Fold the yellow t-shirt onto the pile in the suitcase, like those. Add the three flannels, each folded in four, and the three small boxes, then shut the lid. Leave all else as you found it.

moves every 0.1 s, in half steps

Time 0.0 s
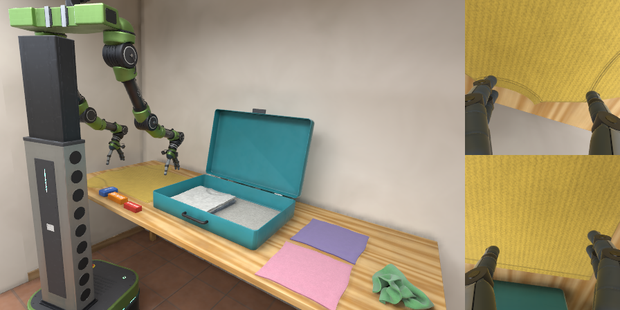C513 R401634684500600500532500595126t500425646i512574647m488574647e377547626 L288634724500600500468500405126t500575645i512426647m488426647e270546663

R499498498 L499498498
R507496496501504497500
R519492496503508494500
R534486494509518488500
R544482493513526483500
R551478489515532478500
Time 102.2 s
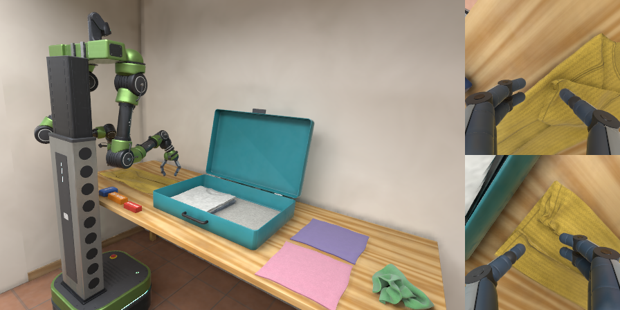C513 R406629651495600492402494482050t500466645i512533647m488533647e362588572 L297628688495600493481506598050t500534646i512467647m488467647e235572621

R500498500
hold
hold
B499500503
B498500512
B496499526
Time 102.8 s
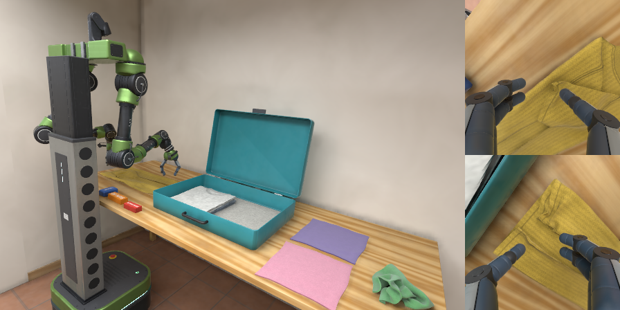C513 R405629653495600492402494479050t500466645i512533647m488533647e363588573 L295628687495600492479507598050t500534646i512467647m488467647e235572620

B493499540
B491499552
B489498562
B488497570
B487497575
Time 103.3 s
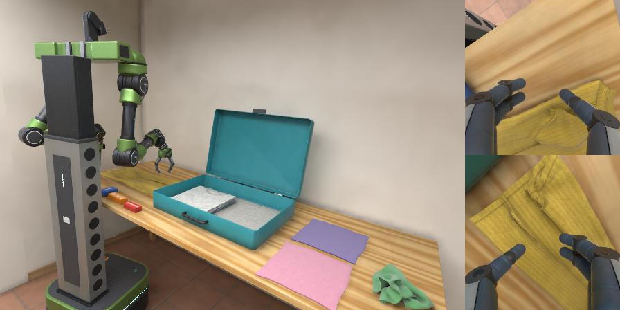C513 R391629666497600491409494459050t500466645i512533647m488533647e367588578 L276628676497600492459507591050t500534646i512467647m488467647e232572600

B488498577
B488498577
B488498574
B488498568
B490498559
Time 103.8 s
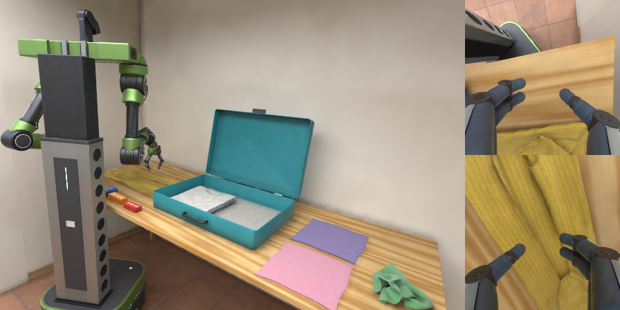C513 R371629679500600491423494436050t500466645i512533647m488533647e370588588 L258628658500600491436507577050t500534646i512467647m488467647e235572572

B492498549
B494499536
B496500523
hold
hold
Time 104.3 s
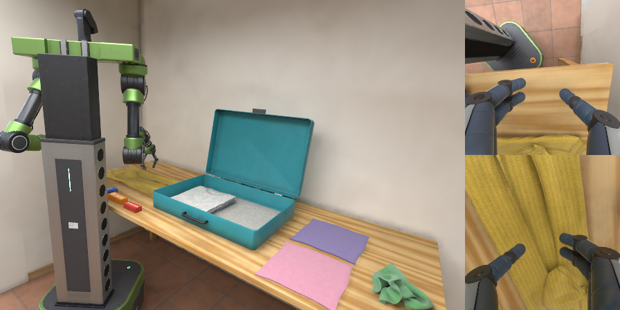C513 R363629682500600491429494429050t500466645i512533647m488533647e371588592 L252628650500600491429506570050t500534646i512467647m488467647e239572561

hold
hold
hold
R498500501t500501500i500499500m500499500 Lt500499500i500501500m500501500
R491500512503506505500t500503500i500498500m500498500 L501502502t500497499i500502499m500502499
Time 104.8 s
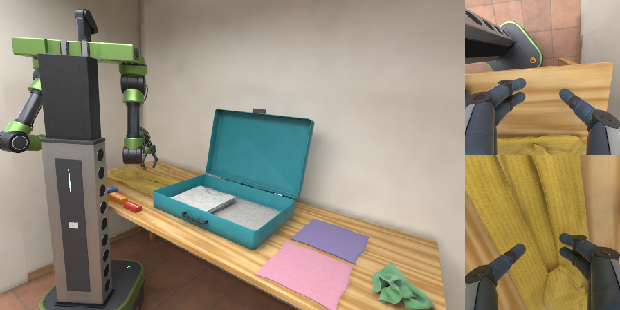C513 R363629682500600491429494430049t500466645i512533647m488533647e371588592 L252628650500600491429506571049t500534646i512468647m488467647e239572561

R480500525508512509500t500509499i500493499m500493499 L501504506t500491498i500507499m500506499
R469500539515520517500t500503499i500498499m500497499 L504508511t500497500i500502500m500502500
R464500549519526524500t500499500i500499500m500499500 L504508514500498500500t500493498i500506499m500506499
R458500555522532529500 L505510516t500503501i500499501m500499501
R455500561523534531500 L506510518503498501500
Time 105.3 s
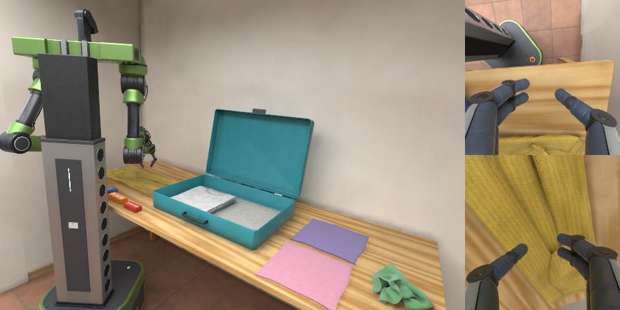C513 R357629690486599502420491440043t500469645i512530646m488529647e370589596 L253629653500600491429506570039t500528645i512472646m488472646e239574563

R454498564524534533500m500501500 L507512519503498501500
R455494566524534533500 L507512519m500499500
R456492567522536534500 L507512519502498499500
R457488569522536534500 L505512520
R459488568519536533500 L505510520502498499500
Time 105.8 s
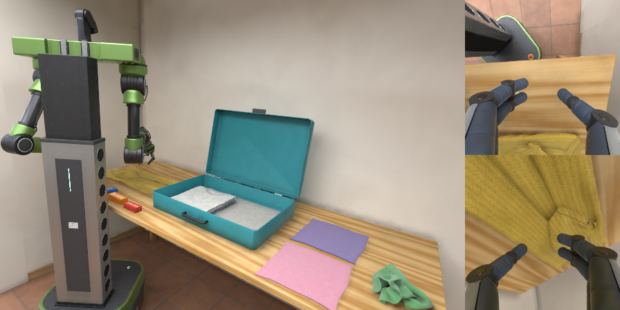C513 R347628704468592523411480459044t500469645i512530646m488530647e369590601 L254632657500600492428506569044t500531646i512471647m488470647e240576566

R461484569519536533500 L505510520500498500500
R466482569519536533500 L506510522501496502500
R468480568517536534500 L506510522
R469478567517536534500 L506510522
R471476566516536535500 L505510520
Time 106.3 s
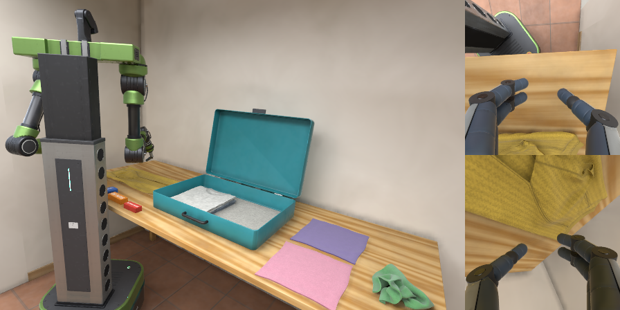C513 R340625718457580543410463477044t500469645i512530646m488530647e367590608 L255634661500600493427505568044t500531646i512471647m488470647e241579571

R474474566516536535500 L506510522502498499500
R476474565516536535500 L507510519
R479472563516536535500 L508510521
R482470564514536536500 L506508522500498500500
R485470562512536537500 L506508522501498502500
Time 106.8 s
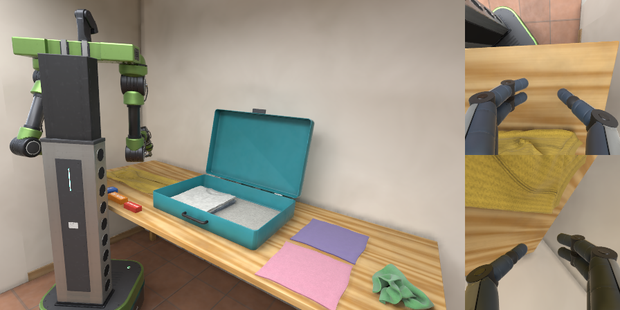C513 R336619732453564561417444494044t500469645i512530646m488530647e366590613 L256636666500600493426505567044t500531646i512471647m488470647e243581575

R487468561512538537500 L506508522
R490468559512538537500 L506508522503498501500
R492468558511536535500 L505508520
R494468557510536536500 L505508520502498499500
R497468555508536537500 L506506522
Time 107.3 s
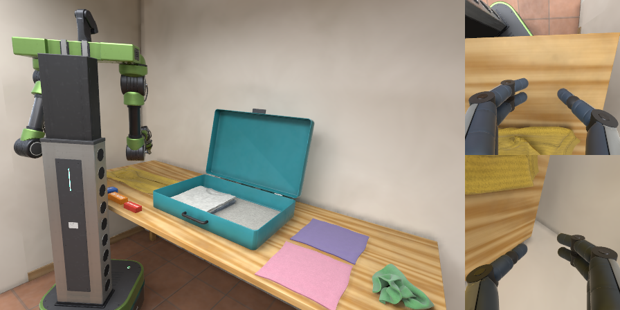C513 R334613744457547577434425508044t500469645i512530646m488530647e365590620 L257638670500600494425504566044t500531646i512471647m488470647e244583579

R499468554508536537500 L506506522500498500500
R502470552508536537500 L506506522500498500500
R504470551508536537500 L506506522
R506470550506536538500 L506506522503498501500
R507470547506536538500 L508506521503498501500
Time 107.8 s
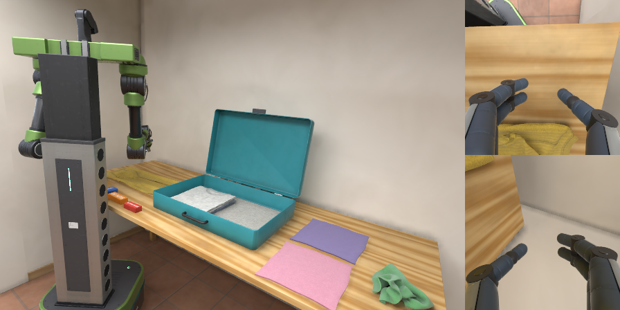C513 R335607755467533588458411518044t500469645i512530646m488530647e363590626 L259639675500600495424504565044t500531646i512471647m488470647e246585584

R508472546504536539500 L508506521
R509474543503534537500 L506506522502498499500
R511476542503534537500 L506504522
R510480541502534538500 L506504522500496500500
R508486537502536538500 L506504522
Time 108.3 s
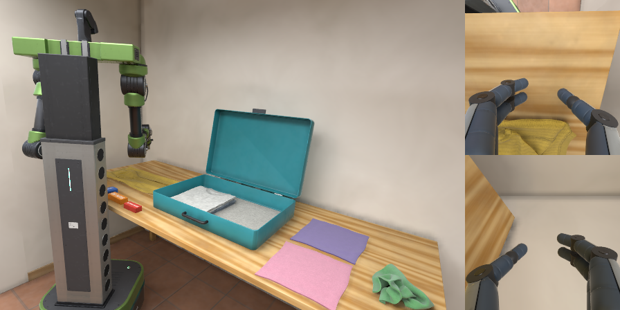C513 R337602764482524595488403522044t500469645i512530646m488530647e362589632 L260640680500600495423503564044t500531646i512471647m488470647e247586588

R504496535497536539500 L506504522
R500506532494534538500 L506504522503498501500
R497516530491534540500 L506504522
R495522526490532538500 L507504524
R493526523488532539500 L507504524502498499500
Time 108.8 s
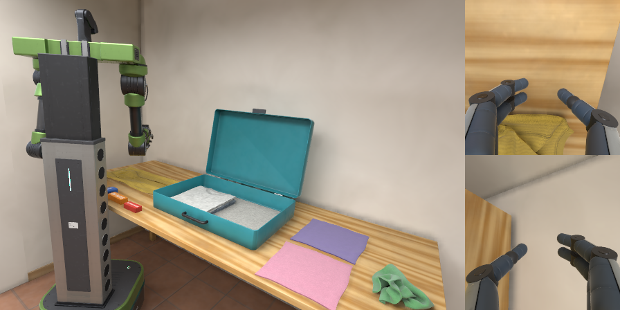C513 R337604771498526597519405526044t500469645i512530646m488530647e360587638 L261642684500600496423503563044t500531646i512471647m488470647e249588593

R492528521488534539500 L507502524
R491530517487534538500 L507502524
R490532515486534536500 L507502524500498500500
R489534513484534537500 L506502522501498502500
R488534512484534537500 L505502525
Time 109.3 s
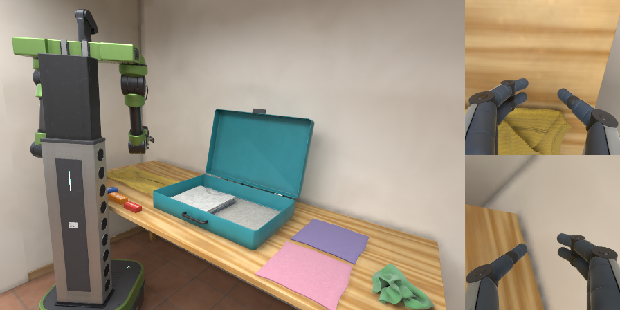C513 R336611775513536593548416526044t500469645i512530646m488530647e358585644 L262642689500600496422502562044t500531646i512471647m488470647e250589597

R487534510484534537500 L505502525503498501500
R487534505483534535500 L505502525
R485536502482534536500 L507500524502498499500
R484536500481534534500 L506500522
R481536499481534534500 L506500522500498500500
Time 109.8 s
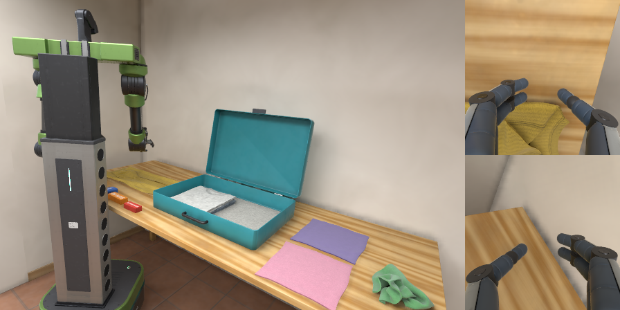C513 R333619776523550583572434520044t500469645i512530646m488530647e356583649 L263643694500600497421502561044t500531646i512471647m488470647e252590602

R480536498481534534500 L506500522
R478536494480534533500 L506500522503496501500
R477536493480534533500 L506500522
R473534490480534533500 L507498524
R472534488477536532500 L507498524
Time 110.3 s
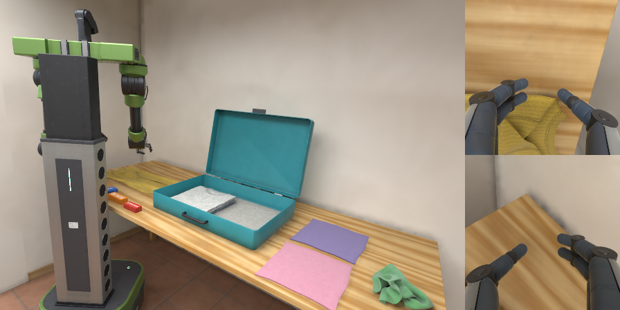C513 R329626775528567569588454509044t500469645i512530646m488530647e354581654 L264643699500600498420501560044t500531646i512471647m488470647e253590607

R471532487477536532500 L506498522500498500500
R470532485476536530500 L505498525
R468530481476534530500 L504498523
R466528481476534530500 L506498522500498500500
R464526477476534530500 L506496522503498501500
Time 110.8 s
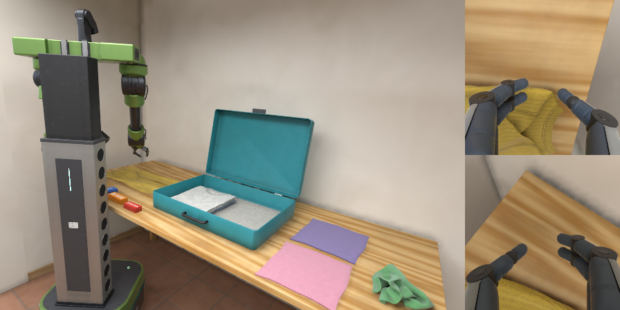C513 R322633771527582550596473492044t500469645i512530646m488530647e351578659 L266643704500600498419501559044t500531646i512471647m488470647e255590611

R462524478476536530500 L506496522
R461524477475536529500 L506498522503498501500
R458522476473536530500 L507498524
R457520474472534528500 L507496524
R454518473472534528500 L506496522500498500500
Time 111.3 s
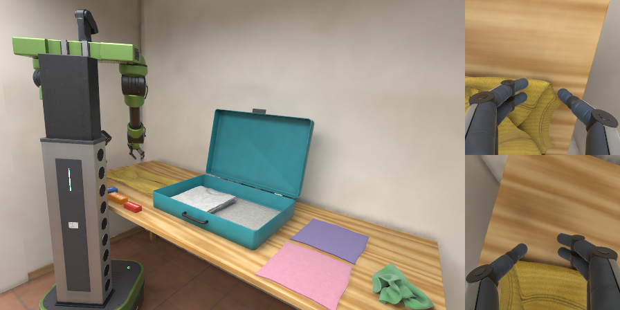C513 R314638767519594529595489472044t500469645i512530646m488530647e349574664 L267642709500600499419500558044t500531646i512471647m488470647e256590616

R453514474472536528500 L506496522
R452512473472536528500 L506496522502498499500
R453508474471536526500 L505496520502498499500
R454508473473534525500 L505496520
R460506475475530521500 L506496518
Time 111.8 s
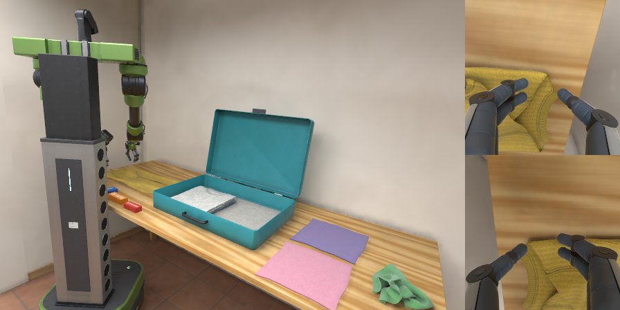C513 R304641762506600507587498451044t500469645i512530646m488530647e346571668 L268642713500600500418500557044t500531646i512471647m488470647e257590620

R466504478481524518500 L504496514501498502500
R478502485 L503498510
hold
hold
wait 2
L501498497
